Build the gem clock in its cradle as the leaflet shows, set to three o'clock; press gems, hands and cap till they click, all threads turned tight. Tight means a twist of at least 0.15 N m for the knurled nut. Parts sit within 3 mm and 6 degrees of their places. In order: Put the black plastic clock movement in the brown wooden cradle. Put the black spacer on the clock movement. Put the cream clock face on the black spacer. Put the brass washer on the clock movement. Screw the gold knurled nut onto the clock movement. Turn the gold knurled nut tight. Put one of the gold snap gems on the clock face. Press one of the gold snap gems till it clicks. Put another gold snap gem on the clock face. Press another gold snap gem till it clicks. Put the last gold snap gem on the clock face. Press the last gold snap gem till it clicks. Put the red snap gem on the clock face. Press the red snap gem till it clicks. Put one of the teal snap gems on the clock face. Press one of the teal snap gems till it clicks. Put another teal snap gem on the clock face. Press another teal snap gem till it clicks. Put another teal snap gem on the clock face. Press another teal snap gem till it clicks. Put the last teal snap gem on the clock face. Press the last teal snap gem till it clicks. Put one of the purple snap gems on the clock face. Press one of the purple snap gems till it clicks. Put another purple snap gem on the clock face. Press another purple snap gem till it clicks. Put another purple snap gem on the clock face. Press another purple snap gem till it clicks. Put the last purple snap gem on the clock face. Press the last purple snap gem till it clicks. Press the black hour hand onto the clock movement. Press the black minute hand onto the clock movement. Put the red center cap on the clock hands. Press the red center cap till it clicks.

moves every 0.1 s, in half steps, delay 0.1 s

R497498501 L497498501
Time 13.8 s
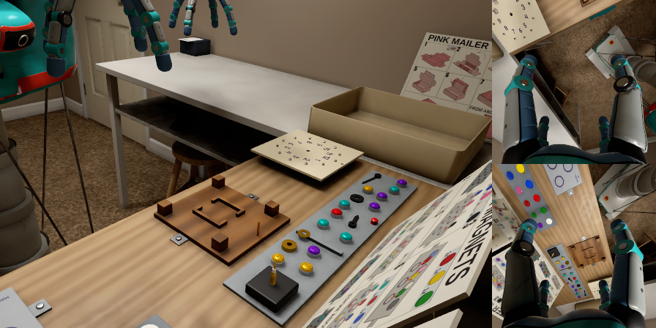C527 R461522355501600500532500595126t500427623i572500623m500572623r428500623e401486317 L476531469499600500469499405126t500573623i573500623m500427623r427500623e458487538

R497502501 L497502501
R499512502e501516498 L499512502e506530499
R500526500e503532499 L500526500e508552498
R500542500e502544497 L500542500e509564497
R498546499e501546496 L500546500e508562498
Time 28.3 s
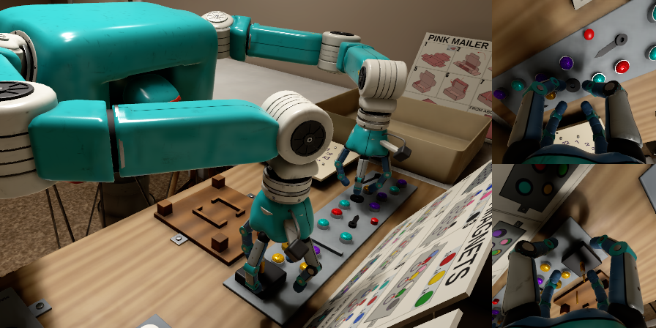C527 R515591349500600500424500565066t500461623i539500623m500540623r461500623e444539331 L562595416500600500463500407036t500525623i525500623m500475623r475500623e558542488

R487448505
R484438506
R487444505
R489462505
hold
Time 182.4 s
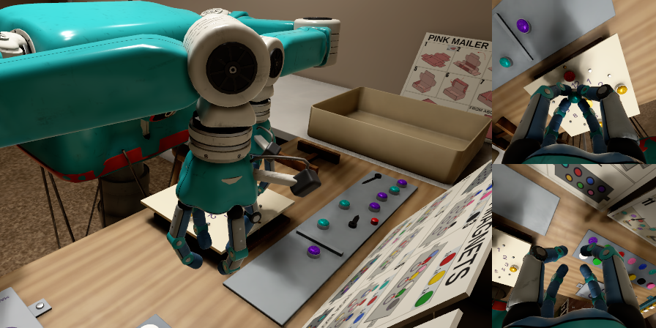C527 R494570331499600500415499447030t500478623i522500623m500522623r478500623e424532322 L501582386500600500459500409018t500515623i514500622m500484623r483500623e535531450

L403512510500490500500m501508497e461510465
L416524510500492500500m501508497e466520472
L431532508500492500500m501508497
L455528505500494500500t500494497m502508496
L476520503500496500500m502508496
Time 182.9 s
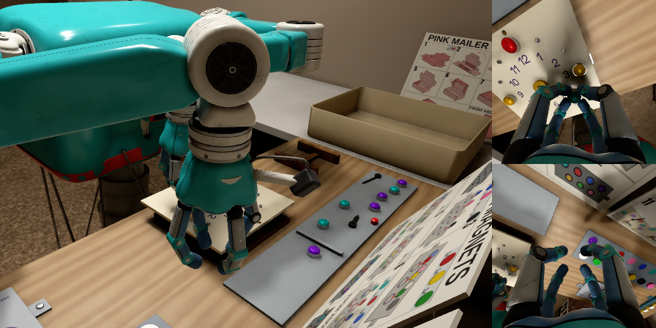C527 R494570331499600500415499447030t500478623i522500623m500522623r478500623e424532322 L477587388500600500467500406018t500515623i514500622m500484623r483500623e526533442

L492510502m502508496
L497504501m502508497r504500499
Lm502508497
Lm502508497
L499498502m502508496
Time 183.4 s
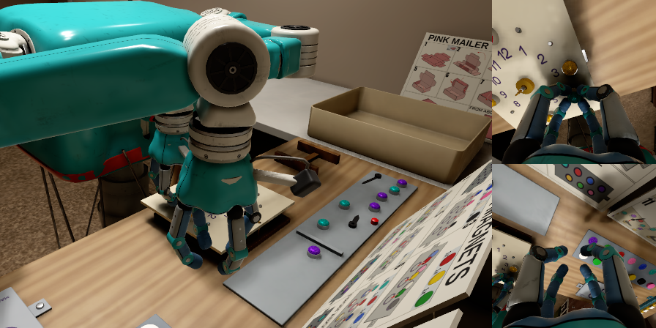C527 R494570331499600500415499447030t500478623i522500623m500522623r478500623e424532322 L474590388500600500469500405018t500515623i514500622m500484623r482500623e524535441

Lm502508496
Lm502508496
L501500498m502508496
L504504498m502508496
L501506498m502508496
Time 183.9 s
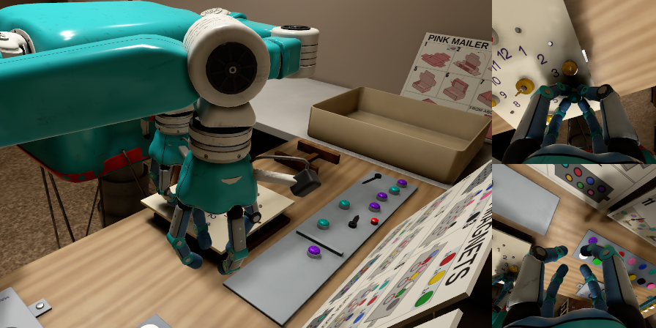C527 R494570331499600500415499447030t500478623i522500623m500522623r478500623e424532322 L474590388500600500469500405017t500515623i514500622m500484623r482500623e524535441

L500506500m502508496
L499508502m502508496
L499508502m502508496
L499506502m502508496
L499508502m502508497
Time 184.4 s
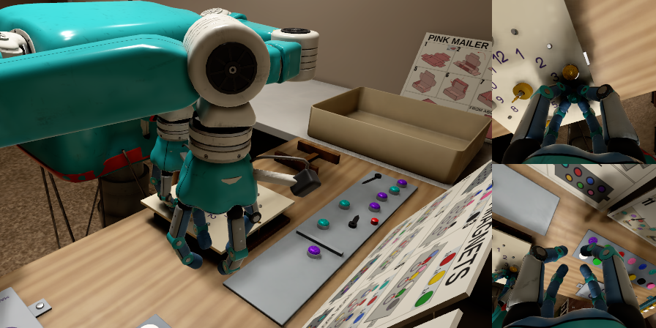C527 R494570331499600500415499447030t500478623i522500623m500522623r478500623e424532322 L474593388500600500469500405017t500515623i514500622m500484623r483500623e524536441

L499498502m502508497
L500496500m502508497r503500499
Lm502508497
Lm502508497
Lm502508497
Lm502508496
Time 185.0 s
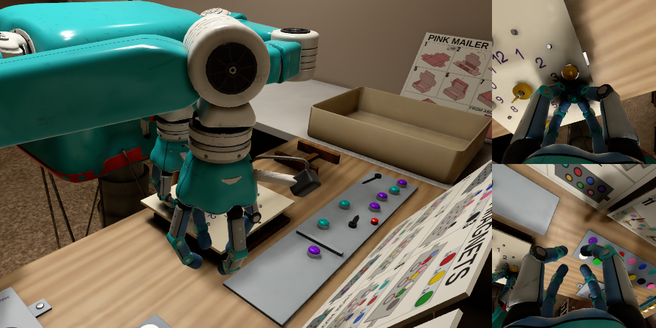C527 R494570331499600500415499447030t500478623i522500623m500522623r478500623e424532322 L474593388500600500469500405018t500515623i514500622m500484623r482500623e524536441

L499498502t500496498i496500498m502506497r503500499
Lt500499500i499500500m500502500r501500500
L499496502t500501500i501500500m500499500r499500500
Lt500502500i502500500m500498500r497500500
L499494502t500503500i503500500m500496500r496500500
L499486502t500503500i504500500m500496500r496500500
L496478502t500503500i504500500r498500500
L496484502t500503500i504500500
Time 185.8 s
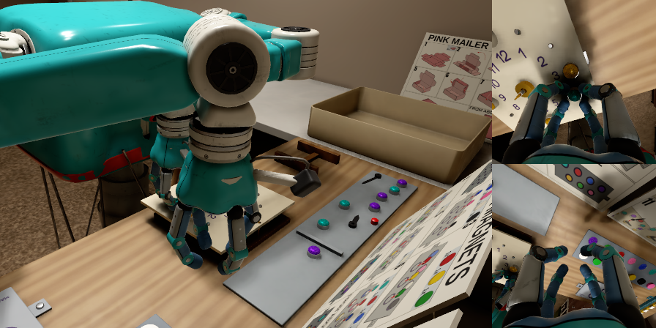C527 R494570331499600500415499447030t500478623i522500623m500522623r478500623e424532322 L475591388500600500469500405025t500519623i518500623m500480623r479500623e524535441

hold
L499496502m500499500
hold
Lt500496500i496500501m500505500r505500500
L497498501t500490500i491500501m500505500
L497500501t500495500i493500500m500505500r505500500
Lt500495500i494500500m500505500r506500500
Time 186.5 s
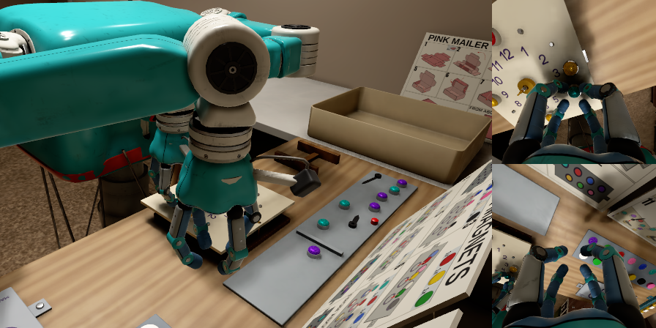C527 R494570331499600500415499447030t500478623i522500623m500522623r478500623e424532322 L474590388500600500469500405023t500518623i518500624m500481623r481500623e524534441

L499502502t500497500i496500499m500505500r506500500
L499506502t500498499i496500498m500503498r503500498
L497510501t500493497i488500495m500511495r510500495
L497514501t500498500i497500499m500503499r504500499
L497516501t500496498i492500496m500507497r508500497
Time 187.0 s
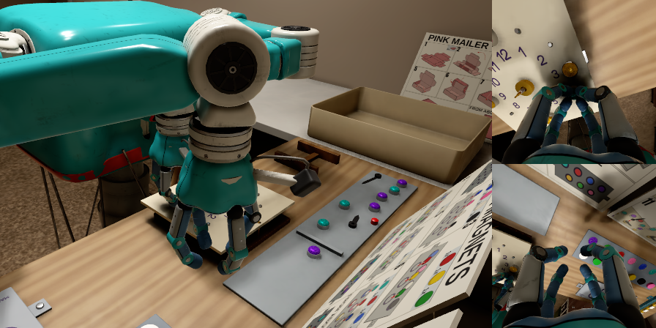C527 R494570331499600500415499447030t500478623i522500623m500522623r478500623e424532322 L474591388500600500469500405011t500512622i512500623m500487622r487500622e524535441

L499516502t500496498m500508497
Lr508500496
hold
hold
L502494504t500497499i494500498m500506498r506500498
L509474504t500499499i498500499m500502499r502500499
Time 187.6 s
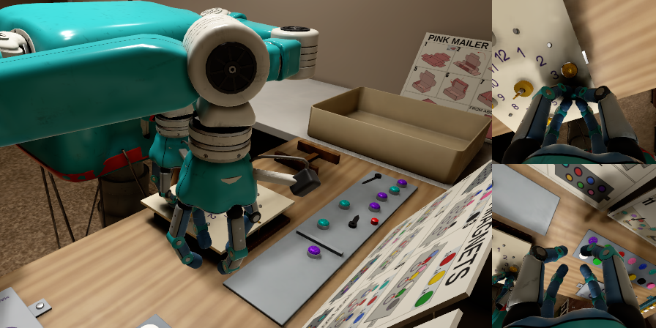C527 R494570331499600500415499447030t500478623i522500623m500522623r478500623e424532322 L474591388500600500469500405010t500511622i512500622m500487622r488500622e524535441

L531456512t500501500i502500500m500498500r499500500
L552448519t500507501i508500501m500491501r492500501
L577458526t500511502i512500502m500489502r489500502
R501498503 L592472532t500510501i510500501m500491501r490500501
R506502512 L600488535m500494501
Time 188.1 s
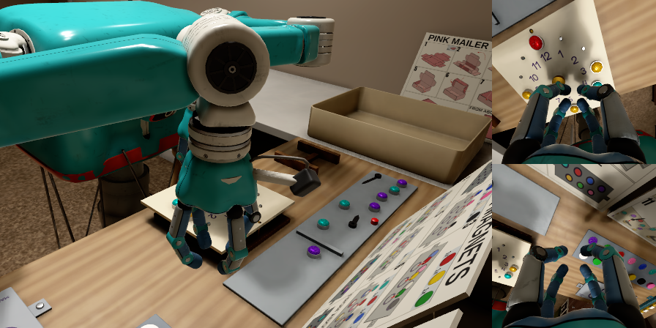C527 R494570331499600500415499447030t500478623i522500623m500522623r478500623e424532322 L488582393500600500469500405022t500517623i517500623m500483623r483500623e532530447

R516506523 L601500536
R529512542 L601508536500500500500
R542518558 L603512535m500499500
R551524570 L603514535
R555526575 L601514536
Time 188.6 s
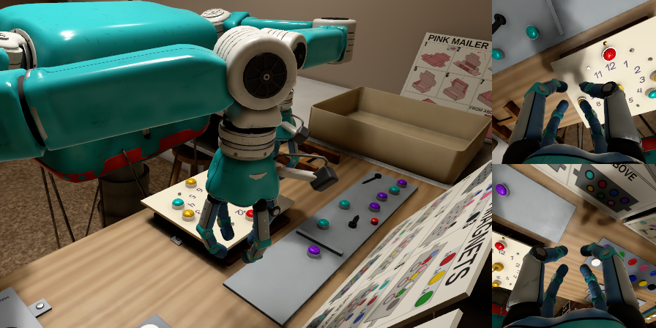C527 R504575343499600500415499447030t500478623i522500623m500522623r478500623e435534326 L519584403500600500469500405030t500522623i522500623m500478623r478500623e550533469

R557526576 L601514536
R557524576 L601514536
R557526576 L603514535
R556526578 L601516533
R556526578499500497500 L600516535500500500500
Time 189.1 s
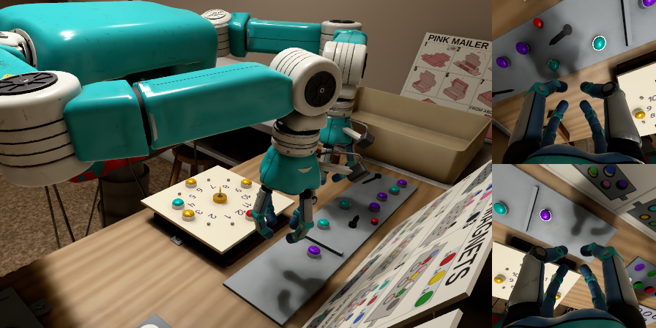C527 R518582362499600500415499447030t500478623i522500623m500522623r478500623e450537336 L545588411500600500469500405030t500522623i522500623m500478623r478500623e556535482

R557526576 L601514536
R557526576 L603514535500500500500
R557524576 L601514533
R550526569 L594516533
R544524560 L584514529
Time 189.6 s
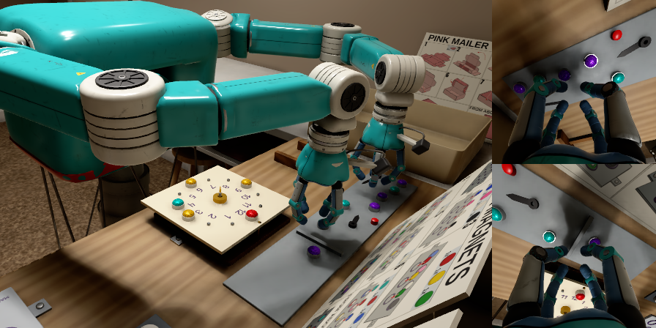C527 R536591384499600500415499447030t500478623i522500623m500522623r478500623e468541358 L575594422499600500469500405030t500522623i522500623m500478623r478500623e559538492

R530518540 L560512519
R517512524 L534510511
R506506512 L514506505
R501502503
L499498502
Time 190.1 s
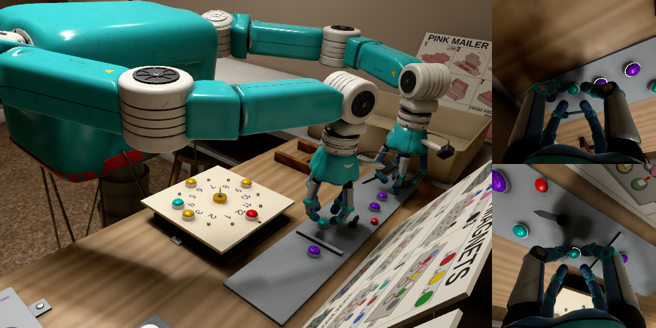C527 R540594390500600500415500447030t500478623i522500623m500522623r478500623e472542367 L585597425500600500469500405030t500522623i522500623m500478623r478500623e559540492

hold
hold
hold
R495484504
R492468504
R487450505
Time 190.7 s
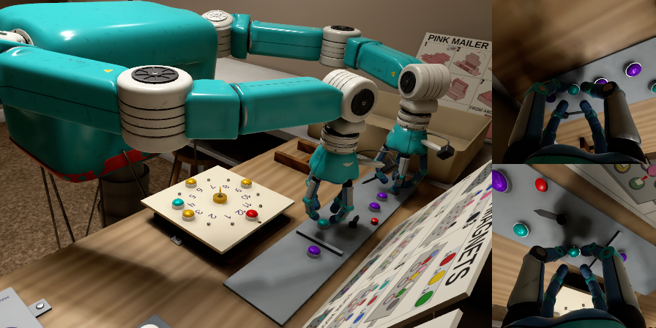C527 R540591391500600500415500447030t500478623i522500623m500522623r478500623e472541366 L585597425500600500469500405030t500522623i522500623m500478623r478500623e559540492

R482438505
R485444504
R489462505
hold
hold
